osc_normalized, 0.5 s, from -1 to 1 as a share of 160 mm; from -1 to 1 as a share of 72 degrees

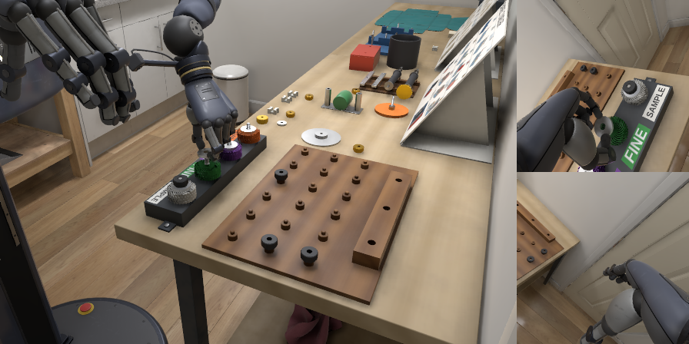R 439 -278 331, 0 0 -100, 100 0 0, 96, tips 15 -12 123, 21 106 124, 4 106 125, -13 107 122, -28 104 102. L 413 85 75, -1 0 -100, -74 68 1, 16, tips 17 -25 107, 18 -67 108, 7 -44 64, -10 -42 57, -22 -41 52. Base. Camera 703 -587 472, -24 83 -51, 96 27 -1

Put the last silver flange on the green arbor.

[0.000, 0.000, 0.000, 0.000, 0.000, 0.000, -1.00, 0.000, 0.000, 0.000, 0.000, 0.000, 0.000, 0.000, 0.000, 0.000, 0.000, 0.000, 0.000, 0.000, 0.000, 0.000, -0.007, -0.001, -0.108, 0.022, 0.049, 0.001, 0.76, 0.000, 0.000, 0.000, 0.000, 0.000, 0.000, 0.000, 0.000, 0.000, 0.000, 0.000, 0.000, 0.000, 0.000, 0.000, 0.000, 0.000, 0.000]
